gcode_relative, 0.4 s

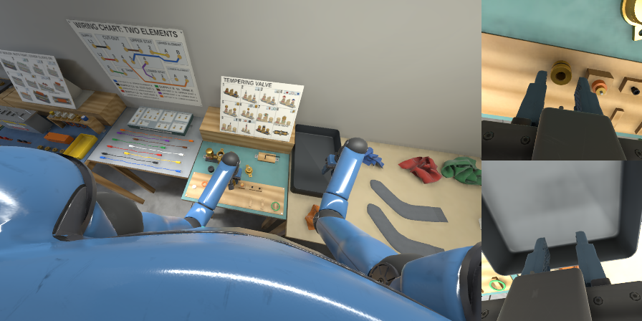R 530 -361 141, 0 0 -100, 0 -100 0, 36. L 429 121 52, 0 1 -100, 0 -100 -1, 37. Base. Head 11 60. Camera 96 12 882, 49 9 -87, 19 -98 0

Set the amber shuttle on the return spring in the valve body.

T2 G91 G1 X-0.7 Y1.0 Z-22.0 A-0.4 B-0.1 C0.0 S37.2
